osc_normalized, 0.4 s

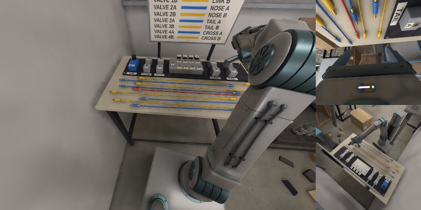R 575 -213 115, 9 -66 -75, 99 14 0, 110. Base. Camera -4 168 464, 59 14 -79, 24 -97 0

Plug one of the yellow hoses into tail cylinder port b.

[0.001, 0.001, -0.045, 0.000, 0.000, 0.000, -1.00, 0.000, 0.000, 0.000]
